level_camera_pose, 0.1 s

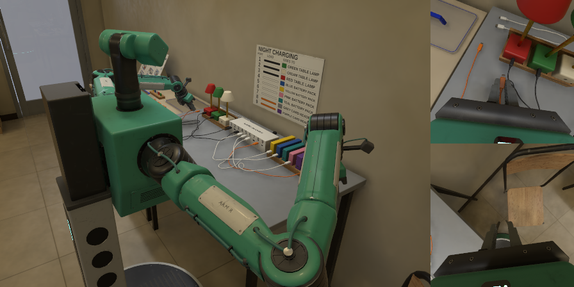R 322 506 690, 25 97 0, -2 0 -100, 25. L -131 641 1730, 40 82 41, 71 1 -70, 12. Base. Camera 723, 0 45 89, 100 -1 0
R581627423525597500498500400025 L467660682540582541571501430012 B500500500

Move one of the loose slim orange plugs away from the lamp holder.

L465660674551582525545500410000
